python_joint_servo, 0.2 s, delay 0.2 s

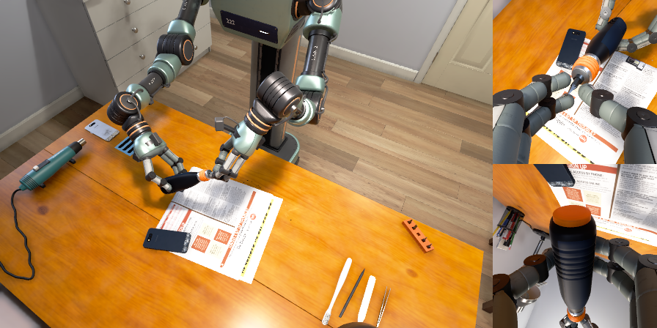R joints 59 -17 37 -137 69 -5, 717 124 135, 25 81 -53, -92 1 -40, 29, tips 0 -24 145, 12 22 146, -12 21 146. L joints 48 15 89 36 -104 47, 678 247 226, 50 -36 -79, -75 -63 -19, 5, tips 0 12 145, 12 -12 147, -12 -8 145. Torso joints 588. Camera 1020 521 799, -54 -31 -78, -52 85 2
right.servo_j([1.028, -0.294, 0.645, -2.395, 1.200, -0.088])
right.gripper.move(0.029)
right.move_thumb(0.000, -0.024, 0.145)
right.move_index(0.012, 0.022, 0.146)
right.move_middle(-0.012, 0.021, 0.146)
left.servo_j([0.839, 0.259, 1.551, 0.631, -1.812, 0.823])
left.gripper.move(0.005)
left.move_thumb(0.000, 0.012, 0.145)
left.move_index(0.012, -0.012, 0.147)
left.move_middle(-0.012, -0.008, 0.145)
torso.move(0.588)

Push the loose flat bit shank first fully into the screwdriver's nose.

right.servo_j([1.028, -0.293, 0.646, -2.393, 1.201, -0.087])
right.gripper.move(0.014)
right.move_thumb(0.000, 0.004, 0.134)
right.move_index(0.012, 0.001, 0.139)
right.move_middle(-0.012, -0.003, 0.135)
left.servo_j([0.835, 0.264, 1.562, 0.629, -1.807, 0.835])
left.gripper.move(0.008)
left.move_thumb(0.000, 0.013, 0.145)
left.move_index(0.012, -0.012, 0.146)
left.move_middle(-0.012, -0.012, 0.146)
